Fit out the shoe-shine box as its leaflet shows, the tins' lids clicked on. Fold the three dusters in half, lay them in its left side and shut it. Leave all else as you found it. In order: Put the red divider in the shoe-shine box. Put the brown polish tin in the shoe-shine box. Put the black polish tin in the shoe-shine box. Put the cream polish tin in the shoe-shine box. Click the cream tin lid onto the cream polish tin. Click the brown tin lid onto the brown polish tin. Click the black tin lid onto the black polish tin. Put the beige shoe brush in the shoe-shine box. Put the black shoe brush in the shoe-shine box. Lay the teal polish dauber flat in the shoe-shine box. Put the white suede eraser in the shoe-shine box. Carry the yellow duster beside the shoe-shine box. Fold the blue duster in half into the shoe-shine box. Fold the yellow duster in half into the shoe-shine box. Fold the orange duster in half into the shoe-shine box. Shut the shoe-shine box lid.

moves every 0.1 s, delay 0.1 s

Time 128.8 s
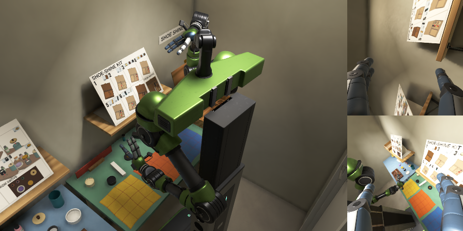C541 R505662562424546454467533588126t500425646i512574647m488574647e538728612 L448756491444437554455578543126t500575646i512426647m488426647e545745397

R483503523499518512500
R485503526499519512500
R487504530500519511500
R489505533499519510500
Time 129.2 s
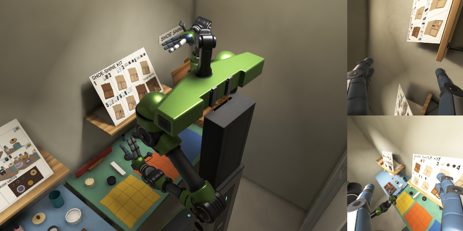C541 R499663571410534472482531593126t500425646i512574647m488574647e544735610 L448756491444437554455578543126t500575646i512426647m488426647e545745397

R491506536499520509500
R493507539499520508500
R495507534499517506500
R498505521
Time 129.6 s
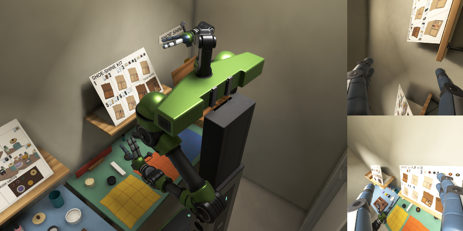C541 R496665585403524492500532595126t500425646i512574647m488574647e549743606 L448756491444437554455578543126t500575646i512426647m488426647e545745397

R499502508500505501500
hold
hold
hold
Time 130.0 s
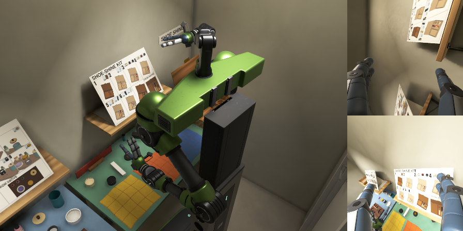C541 R495666587403524496504532595126t500425646i512574647m488574647e550744606 L448756491444437554455578543126t500575646i512426647m488426647e545745397

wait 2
R501499497
hold
R500498497
hold
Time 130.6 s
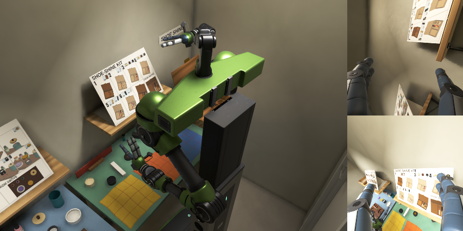C541 R496666587403524496504532595126t500425646i512574647m488574647e550744606 L448756491444437554455578543126t500575646i512426647m488426647e545745397

R500499498
hold
hold
R500505515499507502500
R501510532498514503500
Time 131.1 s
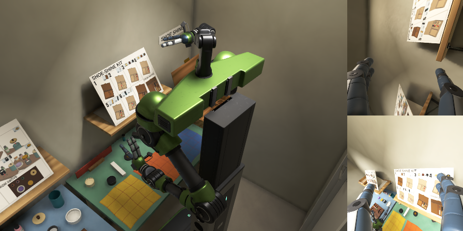C541 R495666588403523498505532595126t500425646i512574647m488574647e551745606 L448756491444437554455578543126t500575646i512426647m488426647e545745397

R503516546498519503500
R507520549498521503500
R510523550498521502500
R513526550497522501500
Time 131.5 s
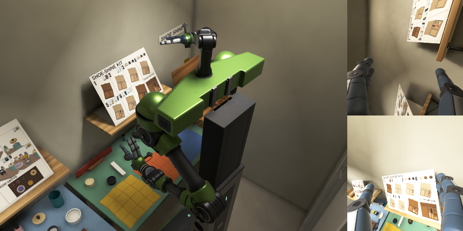C541 R497672605404520519525535590126t500425646i512574647m488574647e556753600 L448756491444437554455578543126t500575646i512426647m488426647e545745397

R515529549497522500500
R518532548497522498500
R521534545497521497500
R524535543497521496500
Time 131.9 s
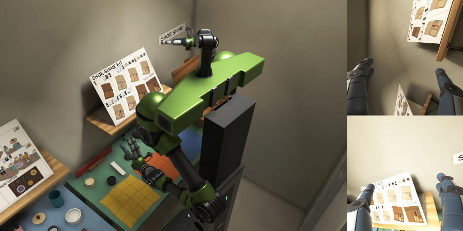C541 R503683622412522542547538580126t500425646i512574647m488574647e561761593 L448756491444437554455578543126t500575646i512426647m488426647e545745397

R526537540497520496500
R528539538496520496500
R530541535496519495500
R530540531495517494500
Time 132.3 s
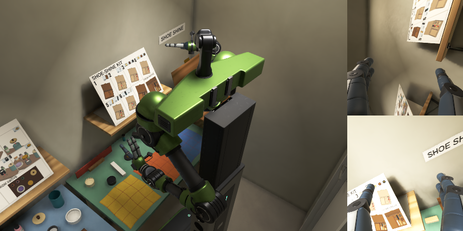C541 R512696637425528560566538565126t500425646i512574647m488574647e566768584 L448756491444437554455578543126t500575646i512426647m488426647e545745397

R521529520497512495500
R511515509
hold
R500500499
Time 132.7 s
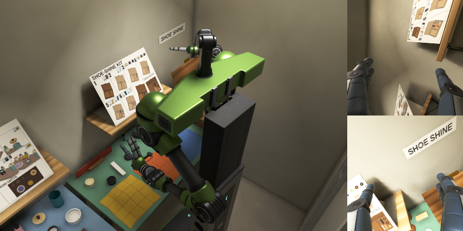C541 R518704642433533566574537557126t500425646i512574647m488574647e567771580 L448756491444437554455578543126t500575646i512426647m488426647e545745397

hold
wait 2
R511514507498505498500
R522530515496511496500
R532543520494515494500
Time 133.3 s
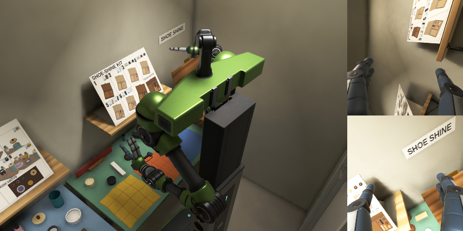C541 R519706644435534568576537554126t500425646i512574647m488574647e568772577 L448756491444437554455578543126t500575646i512426647m488426647e545745397

R536547519493515493500
R536548516493515492500
R537549513492514491500
R536550509492514491500
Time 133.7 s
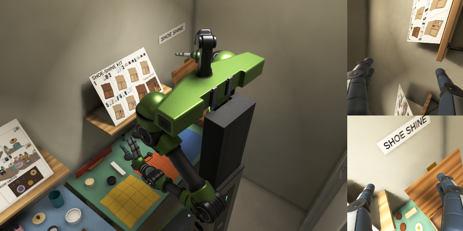C541 R531722651450544575586534537126t500425646i512574647m488574647e570777568 L448756491444437554455578543126t500575646i512426647m488426647e545745397

R536550506492513491500
R536551503491513491500
R536551500490512491500
R536551497490511492500
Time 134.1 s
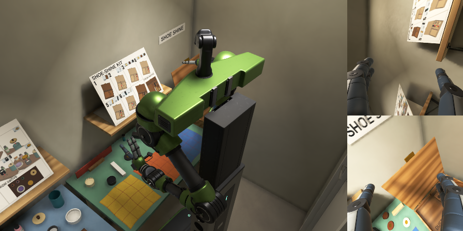C541 R544740653467556576594527520126t500425646i512574647m488574647e571780559 L448756491444437554455578543126t500575646i512426647m488426647e545745397

R534548494490510492500
R523534495493507494500
R512517496
hold
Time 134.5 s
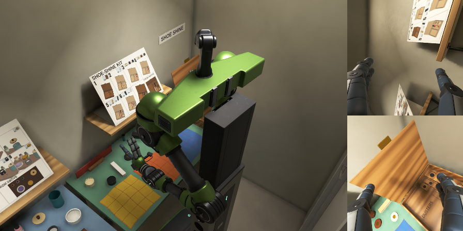C541 R555755652480566573597521508126t500425646i512574647m488574647e571782552 L448756491444437554455578543126t500575646i512426647m488426647e545745397

R500500499
hold
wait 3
R499499501
hold
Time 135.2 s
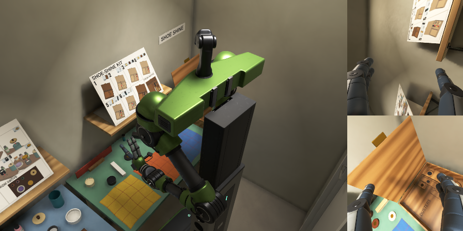C541 R555756652481566573598520507126t500425646i512574647m488574647e571782552 L448756491444437554455578543126t500575646i512426647m488426647e545745397

hold
hold
hold
R511516494496504497500
R522534490493507495500
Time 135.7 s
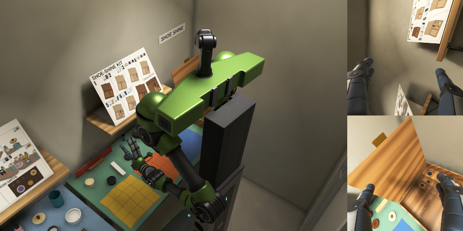C541 R555756653481566572598520507126t500425646i512574647m488574647e571782552 L448756491444437554455578543126t500575646i512426647m488426647e545745397

R530548484489509493500
R532551481488508493500
R531550478487508492500
R530549476487508492500
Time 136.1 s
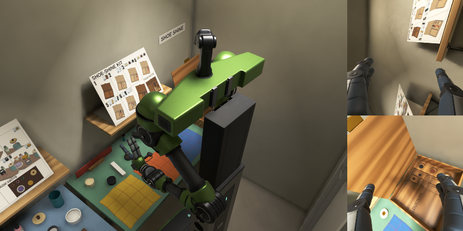C541 R565771648493575565599513496126t500425646i512574647m488574647e569784543 L448756491444437554455578543126t500575646i512426647m488426647e545745397

R526546475488507493500
R523542475488506494500
R518534479490505495500
R513525484492504496500
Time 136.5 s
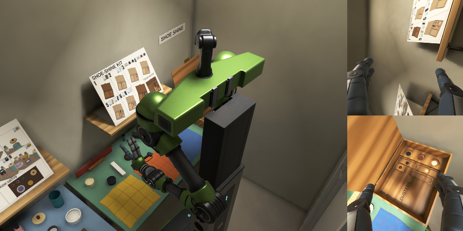C541 R575787639504584554599504487126t500425646i512574647m488574647e568785535 L448756491444437554455578543126t500575646i512426647m488426647e545745397

R507514490
R503506495
hold
R500500499
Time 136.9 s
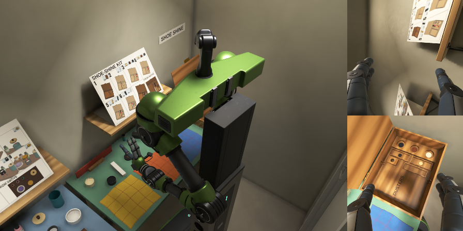C541 R578792636508586550599500484126t500425646i512574647m488574647e567785533 L448756491444437554455578543126t500575646i512426647m488426647e545745397

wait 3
L496502499501500498500
L490505499503499494500
L482509499506498489500
L475513499508497483500
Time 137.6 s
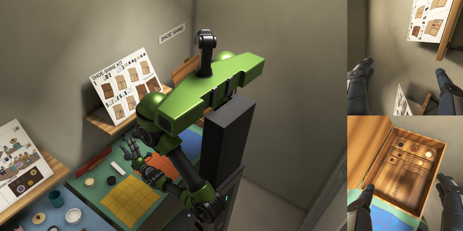C541 R578792636508587550599500484126t500425646i512574647m488574647e567785533 L446757491441438552457579545126t500575646i512426647m488426647e544747399

L468518499511495478500
L462523498513494473500
L457529497516492468500
L455535497519491463500
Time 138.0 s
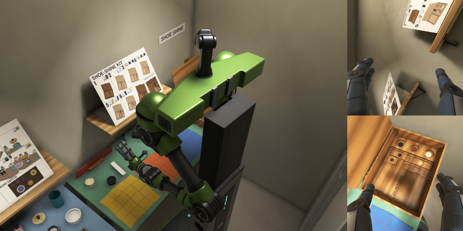C541 R578792636508587550599500484126t500425646i512574647m488574647e567785533 L435764490424449541475581554126t500575646i512426647m488426647e542753404

L455541497522489459500
L457547498524488456500
L460551498525486454500
L466554500525484452500
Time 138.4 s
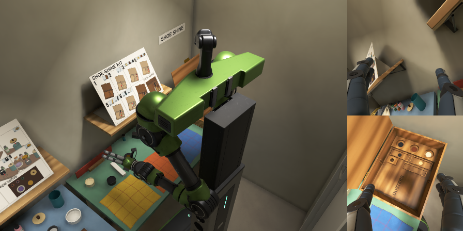C541 R578792636508587550599500484126t500425646i512574647m488574647e567785533 L419778489404482521503569573126t500575646i512426647m488426647e538762413

L474555503526483450500
L484553506526482448500
L493549509525481448500
L502543511523481448500
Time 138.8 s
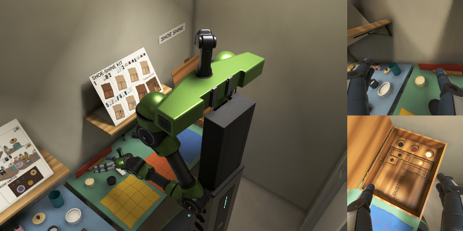C541 R578792636508587550599500484126t500425646i512574647m488574647e567785533 L411798489407535504518535592126t500575646i512426647m488426647e530771424

L510536513520481449500
L516526512518481450500
L520516509515480451500
L517506497511480457500
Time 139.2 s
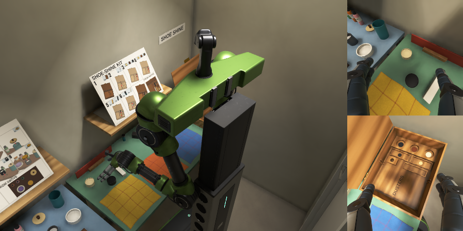C541 R578792636508587550599500484126t500425646i512574647m488574647e567785533 L415811494441581502507503600126t500575646i512426647m488426647e519779434

L508499480507479466500
L501494466504479474500
L499492461502479480500
L500491462502481483500
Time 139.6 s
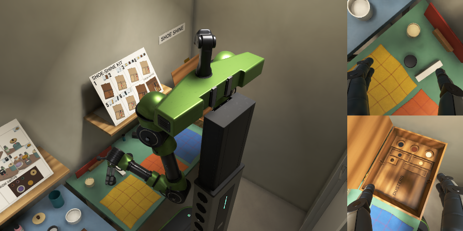C541 R578792636508587550599500484126t500425646i512574647m488574647e567785533 L418812488477597500482495598126t500575646i512426647m488426647e512782443

L501492466501483485500
L502492471501486487500
L502493476501488490500
L502494482500491493500
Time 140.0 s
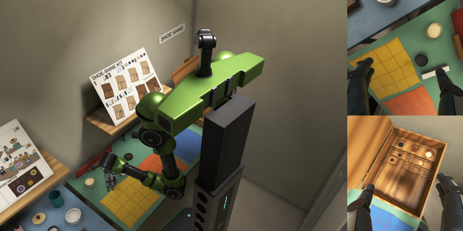C541 R578792636508587550599500484126t500425646i512574647m488574647e567785533 L419809477494600500463498593126t500575646i512426647m488426647e509783448

L502496487500494495500
L502498492
hold
hold
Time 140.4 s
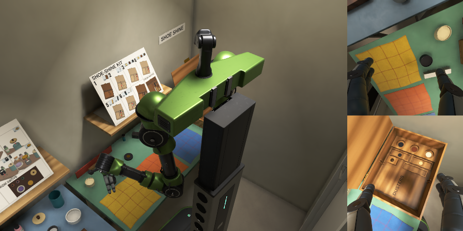C541 R578792636508587550599500484126t500425646i512574647m488574647e567785533 L420808473500600500456500590126t500575646i512426647m488426647e508783449

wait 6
L499501502501499499500t500492500i500508500m500508500
L497503506502498497500t500488500i500512500m500512500
L494505512503497495500t500489500i500511500m500511500
L491506516503496494500t500490499i500510499m500510499
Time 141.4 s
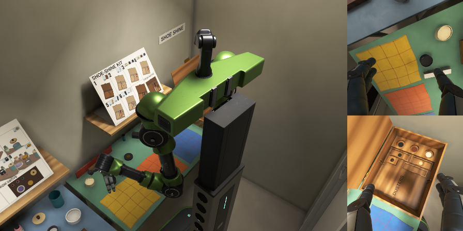C541 R578792636508587550599500484126t500425646i512574647m488574647e567785533 L419808474502600501455500589113t500566646i512436647m488436647e506783449

L490507519504496493500t500489500i500511500m500511500
L489507519504496493500t500489500i500511500m500511500
L490508520504496493500t500488500i500512500m500512500
L489508520504496493500t500489500i500511500m500511500
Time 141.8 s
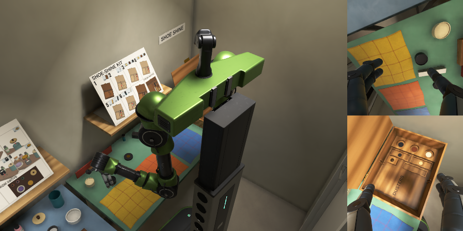C541 R577792636508587550599500484126t500425646i512574647m488574647e567785533 L416811481511599506451500587084t500551646i512450647m488450647e499784449

L489508521504496493500t500489500i500511500m500511500
L489508520504496493500t500489500i500512500m500512500
L489507521505496494500t500488500i500512500m500512500
L489508521505496494500t500488500i500512500m500512500
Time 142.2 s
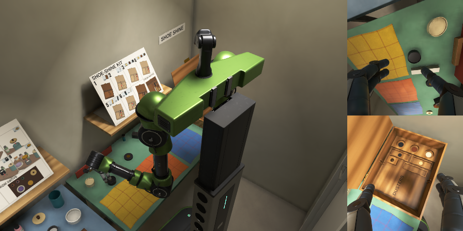C541 R578792636508587550599500484126t500425646i512574647m488574647e567785533 L412814488518598510447501585060t500539646i512462647m488462647e492785450

L488507521505496494500t500497499i500502499m500502499
L488508521504495494500t500487497i500510498m500510498
L488507521504495494500t500497500i500502500m500502500
L489507520504495495500t500488497i500510498m500510498
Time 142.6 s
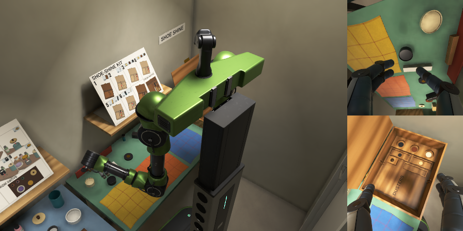C541 R577792636508587550599500484126t500425646i512574647m488574647e567785533 L408817495524596516443500582039t500527644i512472646m488472646e485785452

L493505514503496497500t500501501i500501501m500501501
Lt500494499i500505499m500505499
Lt500504502i500498501m500498501
hold
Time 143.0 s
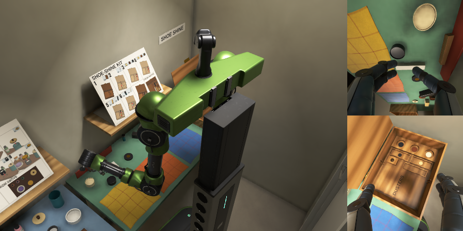C541 R577792636508587550599500484126t500425646i512574647m488574647e567785533 L406818500527594520440500580030t500523644i512476646m488476646e483785452

hold
hold
L496502506502498498500
L492505514503496497500
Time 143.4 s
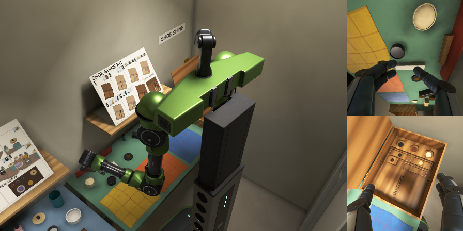C541 R578792636508587550599500484126t500425646i512574647m488574647e567785533 L406818500527594521439500580035t500527646i512474646m488474646e482785452

L488507520504495496500
L487507521504495496500
L488507521504495495500
L488507521504494496500
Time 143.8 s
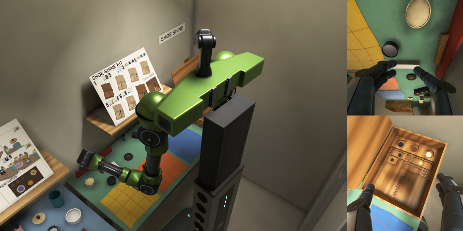C541 R577792636508587550599500484126t500425646i512574647m488574647e567785533 L402821507530592526435500576035t500527646i512474646m488474646e477784454

L488507521504494496500
L487507521504494496500
L488506520504495496500
L490506518503496497500
